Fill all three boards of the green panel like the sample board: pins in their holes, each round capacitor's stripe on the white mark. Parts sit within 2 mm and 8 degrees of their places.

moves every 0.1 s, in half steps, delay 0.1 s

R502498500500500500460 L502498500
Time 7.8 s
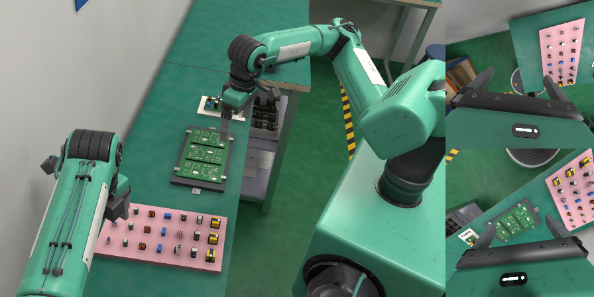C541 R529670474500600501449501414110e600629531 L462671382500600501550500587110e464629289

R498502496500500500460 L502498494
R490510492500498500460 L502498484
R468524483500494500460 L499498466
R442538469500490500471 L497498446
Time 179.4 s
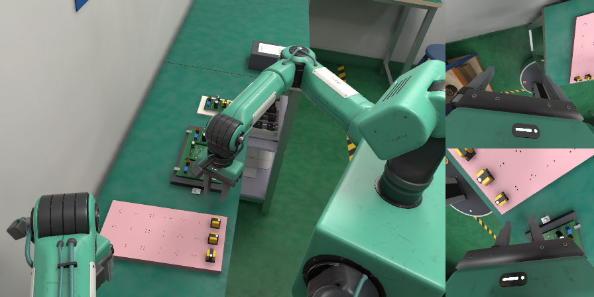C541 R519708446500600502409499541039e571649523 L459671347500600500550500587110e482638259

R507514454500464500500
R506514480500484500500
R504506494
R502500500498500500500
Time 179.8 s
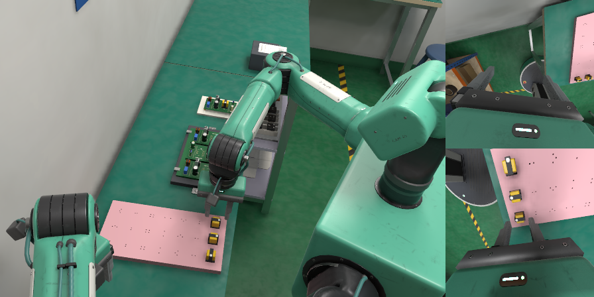C541 R520711434500600502401499510039e561651516 L459671347500600501550500587110e482638259

hold
hold
R502508500
R502520502
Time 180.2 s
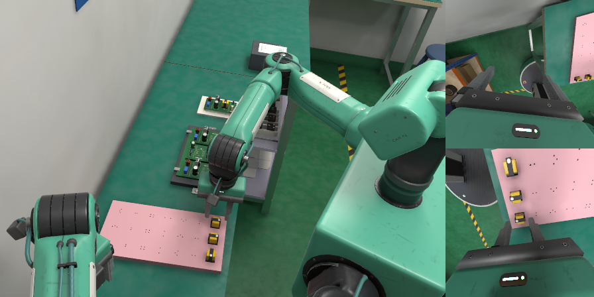C541 R520711434500600501401500510039e561651516 L459671347500600501550500587110e482638259

R502528502
R502530500
R502522500
R502514500
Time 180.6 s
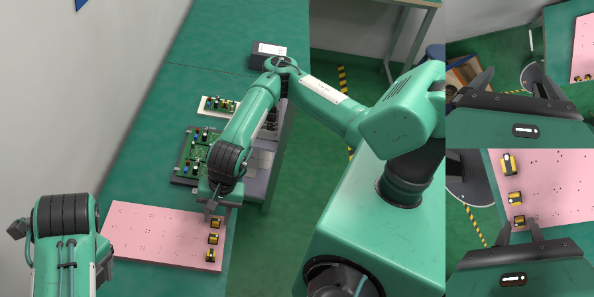C541 R520716434500600501401500510039e561655516 L459671347500600501550500587110e482638259

hold
hold
R504498500500500500461
hold
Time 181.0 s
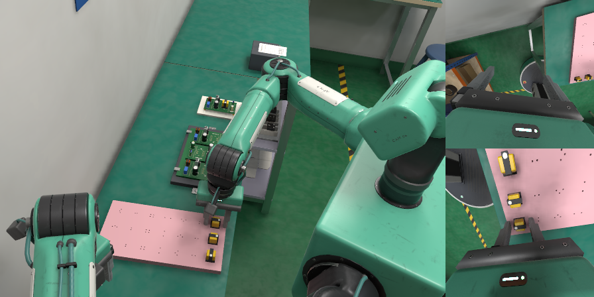C541 R520718434500600501401500510039e561656516 L459671347500600501550500587110e482638259

hold
hold
hold
hold
R502484502
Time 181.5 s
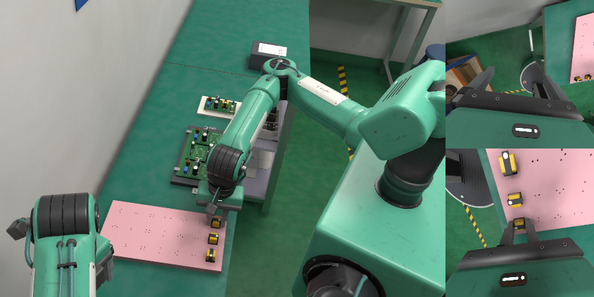C541 R520718434500600501401500510024e561656516 L459671347500600501550500587110e482638259

R502468502
R502448502500498500500e498464500
R500440506500496500500
R496456528500482500500
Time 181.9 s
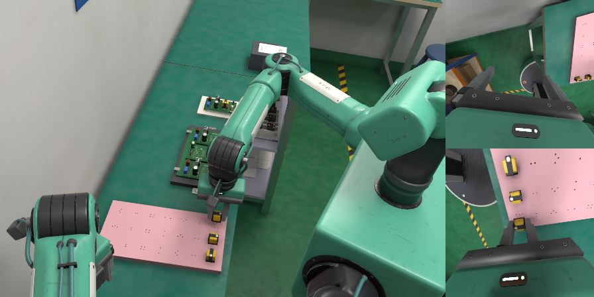C541 R520711434500600501400500509024e561652517 L459671347500600501550500587110e482638259

R493480556500466500500
R487496590500444500500
R482500616500428500500
R482500628500418500500
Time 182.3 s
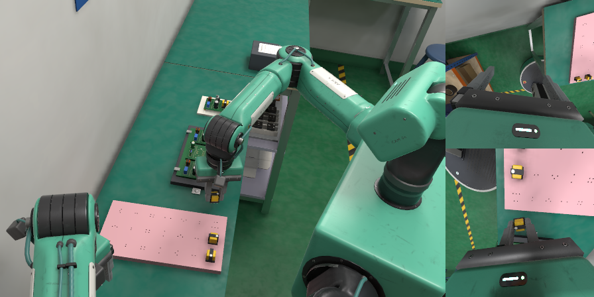C541 R518706448500600501402500478024e570648522 L459671347500600501550500587110e482638259

R480498632500414502500e583494535
R480498632500414502500e572492527
R478500634502414500500
R480502630502414500500
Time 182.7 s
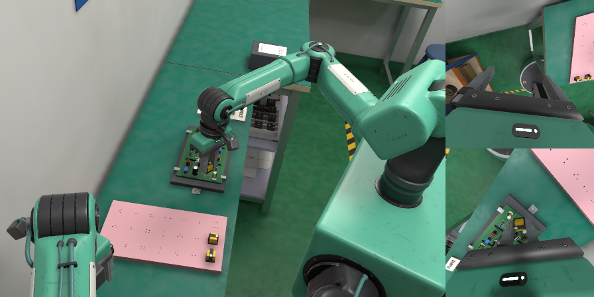C541 R513706476500600500433500425024e588647530 L459671347500600501550500587110e482638259

R480500622502418500500
R486498596502436502500
R491500562502458502500
R497512532502478500500
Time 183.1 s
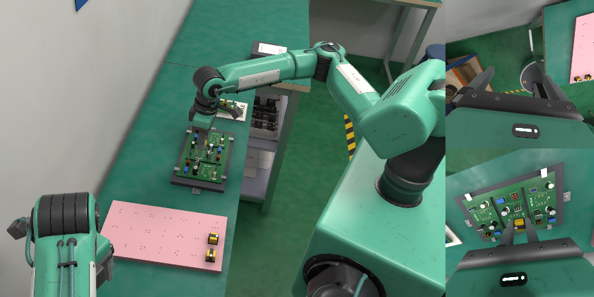C541 R510707500500600500479500402024e596648532 L459671348500600500550500587110e482637259

R498524510500492500500
R500528500
R502524498
R504514498
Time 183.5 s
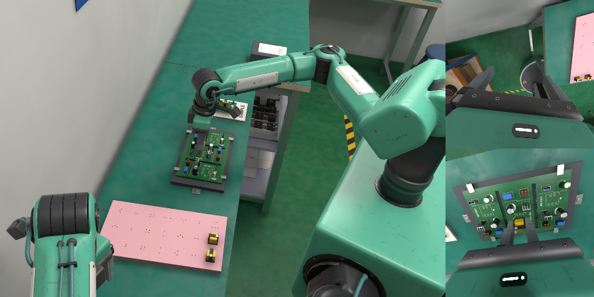C541 R509712503500600500485500401024e597650532 L459671347500600500550500587110e482637259

R502504498
hold
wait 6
R502502498
R500508498
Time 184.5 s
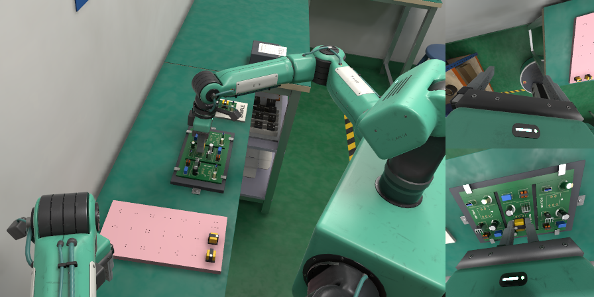C541 R509713502500600500485500401024e597650532 L459671347500600500550500587110e482637259

R500510498
R502506500
R504504500
R504504500
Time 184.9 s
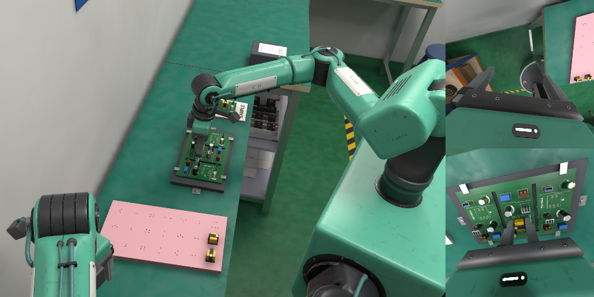C541 R509715502500600500485500401024e596651532 L459671347500600500550500587110e482637259

R502506500
R502506500
R502504500
hold
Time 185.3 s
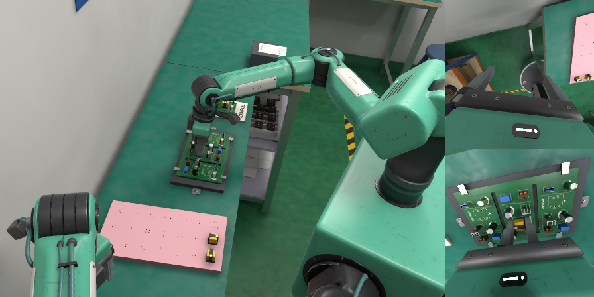C541 R509716502500600500485500401024e597652532 L459671347500600500550500587110e482637259

hold
R502500500500500500510
R502500500500500500507
hold
hold
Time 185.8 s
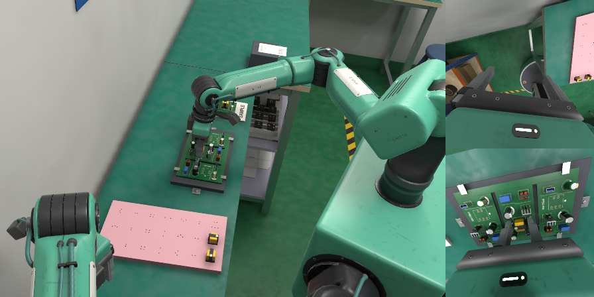C541 R509717502500600500485500401031e597652532 L459671347500600500550500587110e482637259

R502490498
R502476500
R502464498e496480500
R502456494
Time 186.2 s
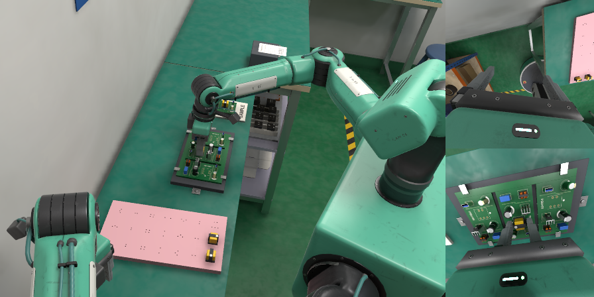C541 R509715502500600500485500401031e597651532 L459671347500600500550500587110e482637259

R504462474
R507478444500498500500
R511494412500498500508
R512498384
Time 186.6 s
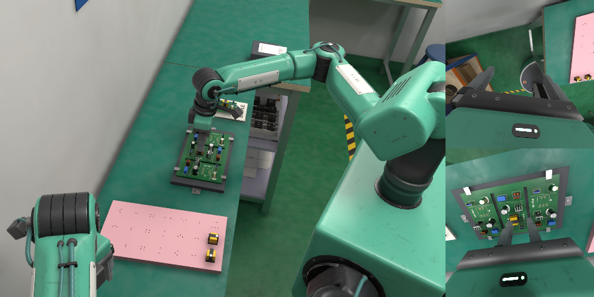C541 R509708496500600501486501401031e595648532 L460671347500600500550500587110e482638259

R514500372500498500500
R516498366
R516498368e424496471
R516498368
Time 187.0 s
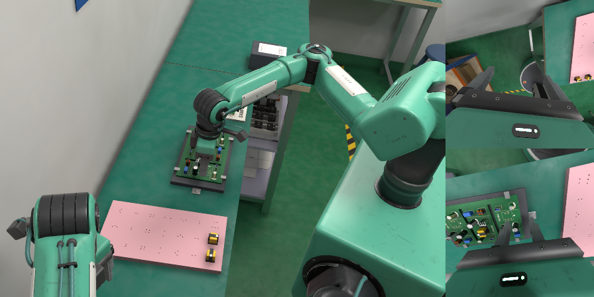C541 R512708470500600501487501401039e584649528 L459671347500600500550500587110e482638259

R514498368498498500500
R516500368
R516498368
R514498372500498500500
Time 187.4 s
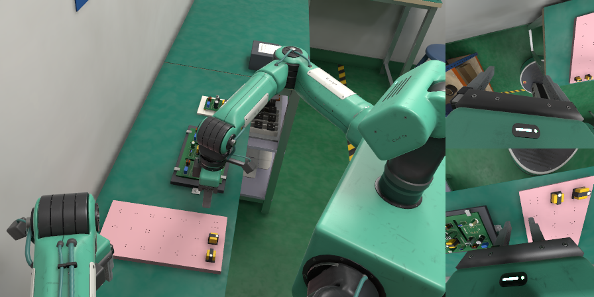C541 R515708441500600501488501401039e565648519 L459671347500600500550500587110e482638259

R514500378
R514502388
R511508416498498500500
R507516450
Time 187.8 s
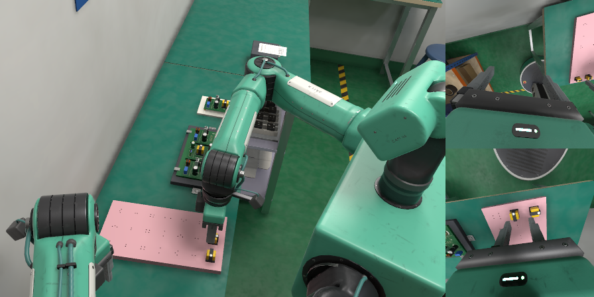C541 R517708418500600502489502401039e545650503 L459671347500600501550500587110e482638259

R506516480
hold
R502500500
hold
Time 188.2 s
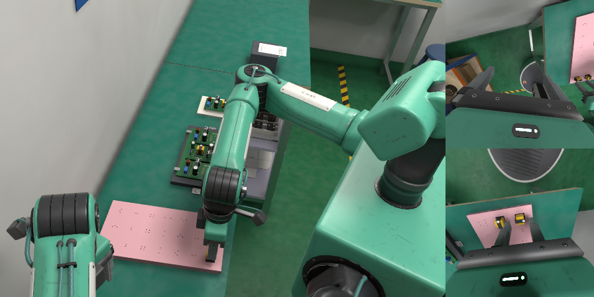C541 R518711408500600501490501401039e541652497 L459671347500600500550500587110e482638259

hold
R502508502e500500498
R502518502e500506498
R502528500e500512500
